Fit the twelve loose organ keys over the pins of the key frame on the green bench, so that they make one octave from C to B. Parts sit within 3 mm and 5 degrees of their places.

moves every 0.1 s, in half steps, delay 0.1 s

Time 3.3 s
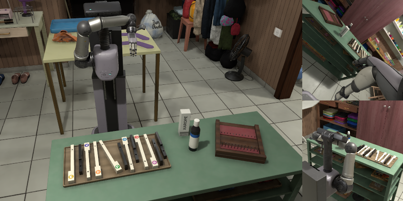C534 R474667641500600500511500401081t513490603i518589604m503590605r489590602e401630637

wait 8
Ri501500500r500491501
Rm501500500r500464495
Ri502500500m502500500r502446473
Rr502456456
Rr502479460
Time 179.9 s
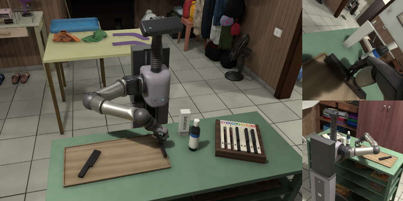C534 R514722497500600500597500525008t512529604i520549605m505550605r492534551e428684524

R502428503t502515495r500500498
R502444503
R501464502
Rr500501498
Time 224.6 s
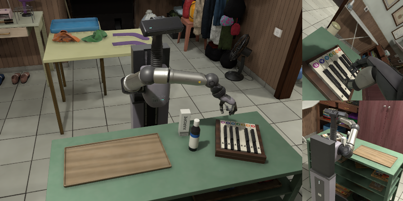C534 R596693515502600498598498483024t513521605i520558605m505557605r492534555e499650529

hold
hold
hold
hold
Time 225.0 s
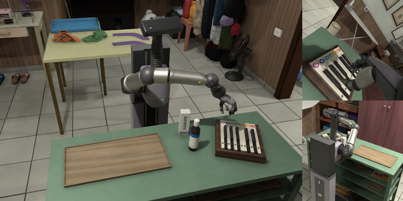C534 R596693515502600498598498483024t513521605i520558605m505557605r492534555e499650529

done
